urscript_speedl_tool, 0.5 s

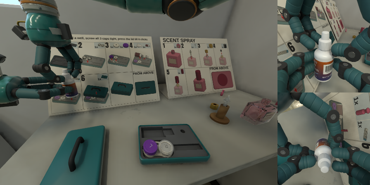R -208 84 260, 1 100 2, 0 -2 100, 23, tips 0 -20 130, 12 19 131, -12 19 130. L -214 106 256, 82 19 55, 56 -1 -83, 25, tips 0 21 145, 12 -21 147, -12 -21 147. Base. Head -14 26. Camera 218, 0 44 90, 100 0 0

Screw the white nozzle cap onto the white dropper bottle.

speedl(in_tool([0.000, 0.000, 0.000, 0.00, 0.00, 0.00]), a=5) # right
rq_move(209) # right
set_thumb([0.000, 0.000, 0.000]) # right
set_index([0.000, 0.000, 0.000]) # right
set_middle([0.000, 0.000, 0.000]) # right
speedl(in_tool([0.000, 0.000, 0.000, 0.00, 0.00, 0.00]), a=5) # left
rq_move(235) # left
set_thumb([0.000, 0.000, 0.000]) # left
set_index([0.000, 0.000, 0.000]) # left
set_middle([0.000, 0.000, 0.000]) # left
set_base([0.000, 0.000, 0.000])
set_head([0.00, 0.00])
